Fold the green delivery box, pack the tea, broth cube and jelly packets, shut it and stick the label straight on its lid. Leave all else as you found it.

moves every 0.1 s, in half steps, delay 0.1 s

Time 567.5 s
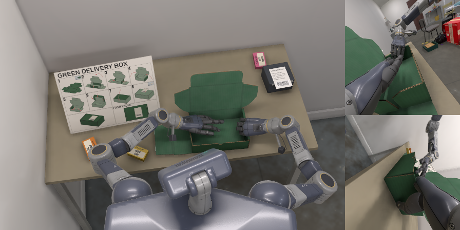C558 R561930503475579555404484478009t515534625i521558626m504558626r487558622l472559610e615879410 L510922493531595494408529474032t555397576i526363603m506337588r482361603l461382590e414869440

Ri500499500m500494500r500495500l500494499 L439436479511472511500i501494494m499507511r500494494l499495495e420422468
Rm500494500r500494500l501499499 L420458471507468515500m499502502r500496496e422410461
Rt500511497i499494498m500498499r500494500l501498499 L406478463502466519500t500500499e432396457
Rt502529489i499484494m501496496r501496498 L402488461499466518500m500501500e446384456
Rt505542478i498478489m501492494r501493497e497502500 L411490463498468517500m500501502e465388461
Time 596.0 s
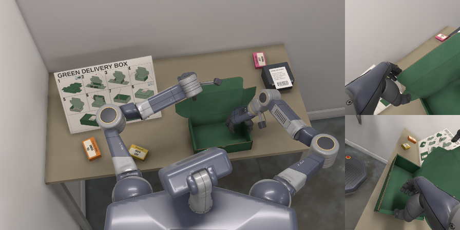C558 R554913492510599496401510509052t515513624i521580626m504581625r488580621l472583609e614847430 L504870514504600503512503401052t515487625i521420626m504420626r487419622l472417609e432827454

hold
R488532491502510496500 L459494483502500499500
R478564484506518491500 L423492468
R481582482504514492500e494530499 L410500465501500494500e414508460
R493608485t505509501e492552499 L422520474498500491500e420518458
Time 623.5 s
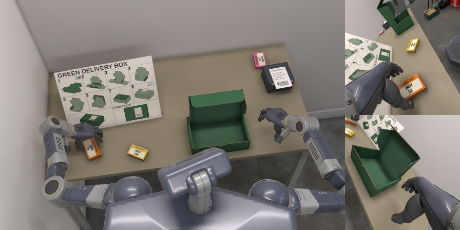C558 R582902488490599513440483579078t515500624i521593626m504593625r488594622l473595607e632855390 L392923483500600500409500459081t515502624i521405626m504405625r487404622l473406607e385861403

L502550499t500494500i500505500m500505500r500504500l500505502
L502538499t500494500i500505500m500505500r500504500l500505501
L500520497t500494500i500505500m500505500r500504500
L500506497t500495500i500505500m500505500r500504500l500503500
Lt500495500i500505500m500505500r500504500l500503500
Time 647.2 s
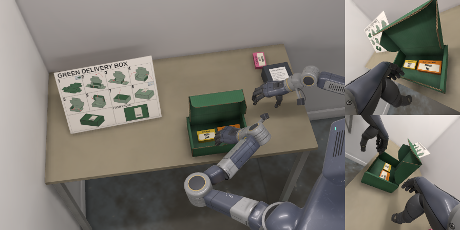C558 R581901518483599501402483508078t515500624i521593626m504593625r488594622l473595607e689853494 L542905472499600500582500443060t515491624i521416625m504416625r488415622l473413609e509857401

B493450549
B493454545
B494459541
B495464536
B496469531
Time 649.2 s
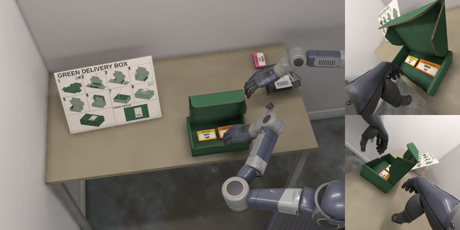C558 R575901530483599496403483481078t515500624i521593626m504593625r488594622l473595607e686850537 L550905475499600500595500468060t515491624i521416625m504416625r488415622l473413609e539857397

Re489432511
Re489438509
Re486442505
Re485458504
hold
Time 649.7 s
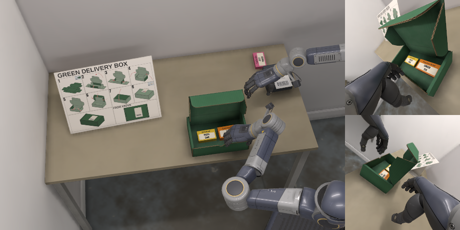C558 R575901530483599497403483481078t515500624i521593626m504593625r488594622l473595607e684836539 L550905475499600500595500468060t515491624i521416625m504416625r488415622l473413609e539857397

hold
hold
hold
R537498456t500497500i500503500m500503500r500502500l500502499e524470489 L463496488504524502500
R570498421502500499500 L423494478505550504500
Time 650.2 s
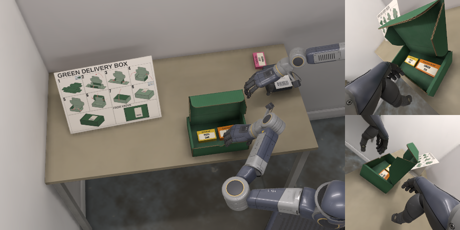C558 R575901530483599496403483481078t515500624i521593626m504593625r488594622l473595607e683833539 L550905475499600500595500468060t515491624i521416625m504416625r488415622l473413609e539856397

R569498432503502498500m500502500r500502500 L408492469505560504500
R552500475505502496500 L410492471508560504500e494488384
R527504542505502496500 L411496475508560504500e502486398
R505504595506502495500 L413496478508560504500e507484417
R496504606506504495500 L420494481508556504500e505474444
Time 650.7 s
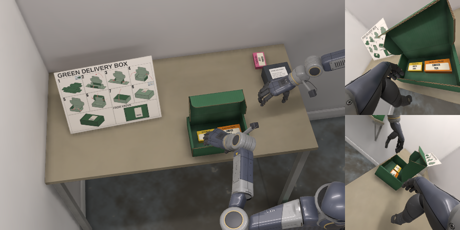C558 R590902522485599500403486482084t515497624i521596626m504596626r488596622l473597606e694826533 L527904469498600506566505425060t515491624i521416625m504416625r488415622l473413609e536853368

R496504594506502495500 L425492482508548504500e504486466
R498502587506502495500 L429492479506544505500e505510486
R497500588508504497500 L431494479506544505500e506528501
R497502588506504498500 L431494479506544505500
R498504590505502496500 L434494483505546504500
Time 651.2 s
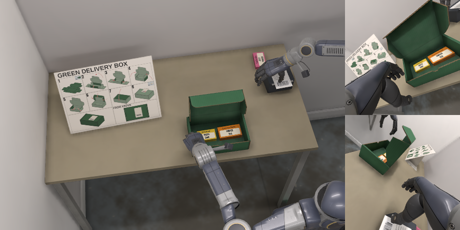C558 R589903550490599506402491484084t515497624i521596626m504596626r488596622l473597606e692835536 L506903465499599512525512404060t515491624i521416625m504416625r488415622l473413609e537853360

R497504588506502495500e467516516 L437496483505544504500
R497502588508502497500e461506518 L437496483505542504500
R496500596508504497500 L455496487504532502500
R497502611508504494500 L482496493
R496508614508504494500 L498498494500502503500
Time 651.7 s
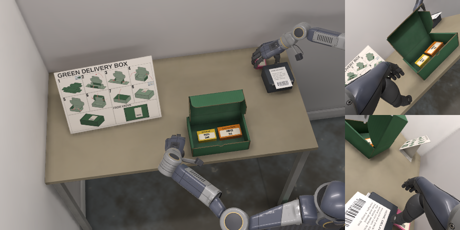C558 R588904576494599512401495486084t515497624i521596626m504596626r488596622l473597606e683840539 L490902461503598517487518402060t515491624i521416625m504416625r488415622l473413609e536857373

R497518608509504496500e417522516
R498548577e428532508 L500500497
R500586536504502499500e449554499
R502580509e472546496
R503536500e486520498
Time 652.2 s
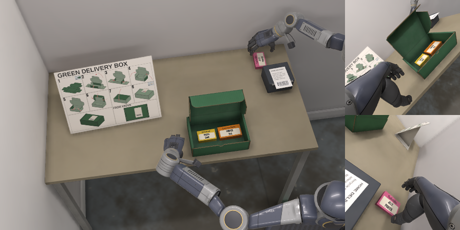C558 R587919600498599516401500488084t515497624i521596626m504596626r488596622l473597606e664852542 L489902461503599517485517403060t515491624i521416625m504416625r488415622l473413609e536856374

Re494506499
hold
L502500496
hold
hold
R500498500 L502500499
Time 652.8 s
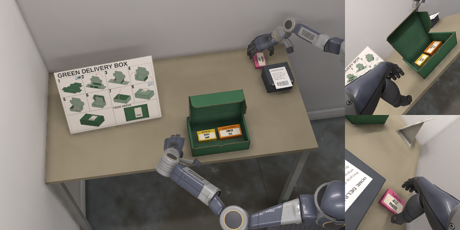C558 R587921601498599517401500488084t515497624i521596626m504596626r488596622l473597606e664852542 L489902461502599517485517403060t515491624i521416625m504416625r488415622l473413609e536856374

hold
hold
R500500497t500501500l500497501
R502522499500506500500t500505500i500496500m500495500r500495500l500487503
R504544502500510500500t500505500
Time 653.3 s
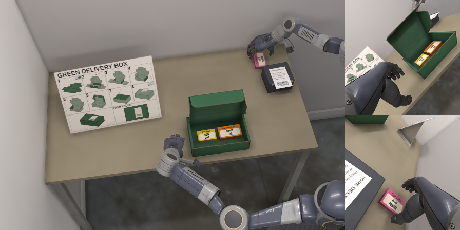C558 R587922601498598517401500489083t515498624i521596626m504596626r488596622l473594607e663854542 L489902461502599517485517403060t515491624i521416625m504416625r488415622l473413609e536856374

R504546502500508500500t500505500i500496500m500495500r500495500l500490501
R503536500t499505500i500496500m500495500r500495500l500494500
R500520497t499505500i500496500m500495500r500495500l500494500
R500506497t500505500i500496500m500495500r500495500l500494500
R502500496t500505500i500496500m500495500r500495500l500494500
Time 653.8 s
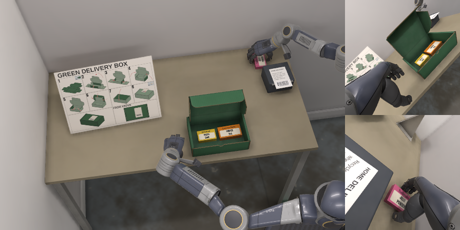C558 R588932602498599517400499494068t515506624i521589626m504588626r488588622l473580609e661859541 L489902461502599517485517403060t515491624i521416625m504416625r488415622l473413609e536856374

Rt500505500i500496500m500495500r500495500l500494500
Rt500505500i500496500m500495500r500495500l500494500
Rt500504500i500496500m500495500r500495500l500495500
Rt500504500i500496500m500495500r500495500l500495500
Rt500499500i500495500m500499500r500495500l500495500
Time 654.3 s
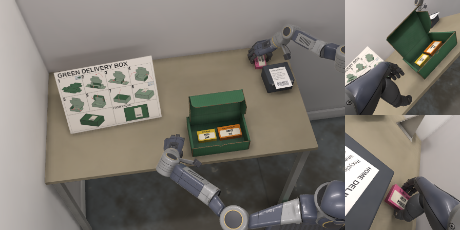C558 R588932602498599517400500494054t515513624i521583626m504580626r488580622l473569609e661859540 L489902461502599517485517403060t515491624i521416625m504416625r488415622l473413609e536856374

Ri500495500r499500500l500495500
Ri500495500r500501500l500496500
Rt500501500i500498500l500496500
Rt500506500m500498500r500499500l500511500
Rt501511499i500497499m500497499
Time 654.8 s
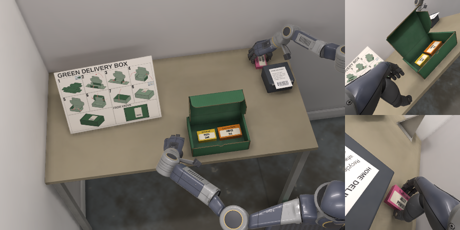C558 R588932602498599517400500494053t515511624i521578626m504579626r488579622l473563609e661859540 L489902461502599517485517403060t515491624i521416625m504416625r488415622l473413609e536856374

Rt501514499i500494499m500496499r500498500
hold
Ri500492499m500495499r500498499l500499500
hold
hold
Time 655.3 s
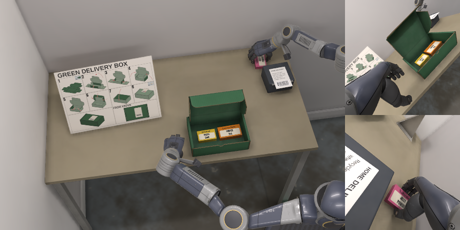C558 R588932602498599517400500494049t516514625i521578625m504578625r487578621l473574609e661859540 L489902461502599517485517403060t515491624i521416625m504416625r488415622l473413609e536856374

Rt500513498r500499500
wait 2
Re495516496
Re495524494
Re494522492
R500486497e498516494
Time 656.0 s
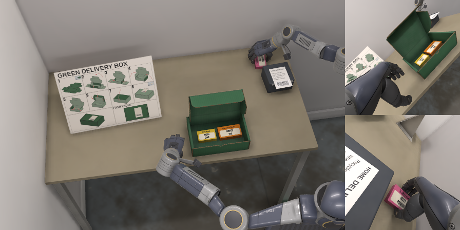C558 R588932602498599517400499494049t515514624i521578625m504578625r487578621l473573609e661863539 L489902461502599517485517403060t515491624i521416625m504416625r488415622l473413609e536856374

R500458497e507498500
R502424499
R502396496
R502394483500504500500
R502416456502512499500e554454504
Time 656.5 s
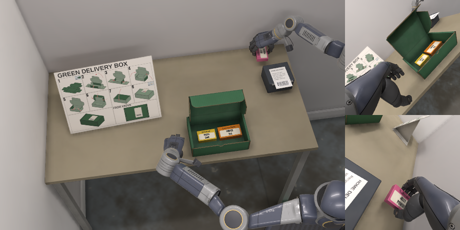C558 R588914601498598517400499494049t515514624i521578625m504578625r487578621l473573609e665858540 L489902461502599517485517403060t515491624i521416625m504416625r488415622l473413609e536856374

R502446428502520499500
R504472406500528500500
R503488392498530501500
R501494386498532501500e546456490
R499492387498532501500e525438496
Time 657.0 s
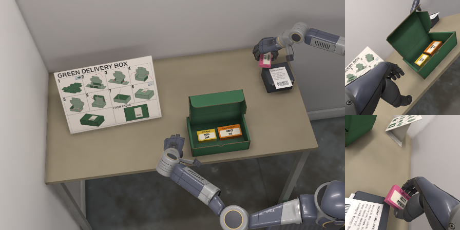C558 R589904576504598518402500520049t515514624i521578625m504578625r487578621l473573609e686845538 L489902461502599517485517403060t515491624i521416625m504416625r488415622l473413609e536857374

R501494383497534500500e509450498 Le499498506
R503496379497536500500e495480504
R502494378498536501500e480504507 Le501502504
R502492378498538501500e461514512
R502492375498538501500t499512498e436522519
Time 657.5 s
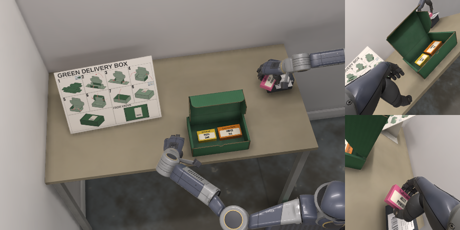C558 R589903543509598515414500551049t515514624i521578625m504578625r487578621l473573609e684840539 L489902461502599517485517403060t515491624i521416625m504416625r488415622l473413609e536857374

R502492375500538500500e410522524
R499492377499538498500e377524521
R494496376499538498500e347532511
R479496380499538498500e321536491
R460498385499536498500e305510466
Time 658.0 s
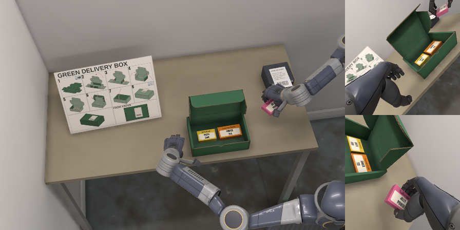C558 R588901513512599512435499576049t515513624i521577625m504578625r487578621l473573609e659846543 L489902461502599517485517403060t515491624i521416625m504416625r488415622l473413609e536857374

R443500390499536498500e305472440
R435500396500538497500e322442419
R421498417499538498500e358432410 Le499500506
R402498444500538500500e395432412 L503498498
R388500470498534501500e418432409
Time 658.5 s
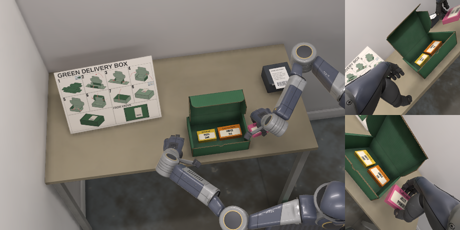C558 R566902486517598506469499595049t515513624i521577625m504578625r487578621l473573609e606834521 L489902461503599517485517403060t515491624i521416625m504416625r488415622l473413609e536857374

R381502486498528501500e436450413
R380504501498520501500e446494423
R384510516498512501500e457522434
R406526539500506503500
R439544565501502502500
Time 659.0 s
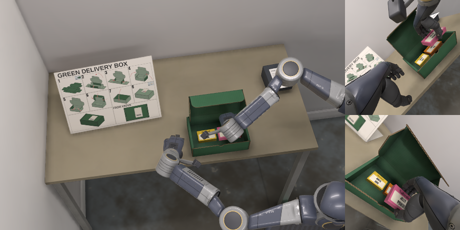C558 R537904486518598502486500599049t515513624i521577625m504578625r487578621l473573609e593830504 L489902461503599517485517403060t515491624i521416625m504416625r488415622l473413609e536857374

R469538562t501513499i499493499
R492518532
R503504510501500502500
hold
hold
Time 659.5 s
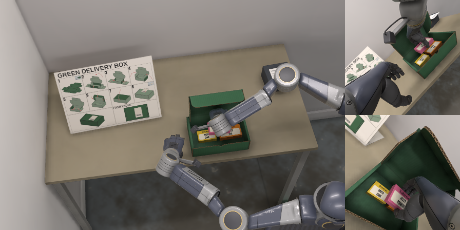C558 R530910495517598503487500599049t515514624i520578625m504578625r487578621l473573609e592836502 L489902461502599517485517403060t515491624i521416625m504416625r488415622l473413609e536857374

hold
R504500502
R505500504
hold
hold
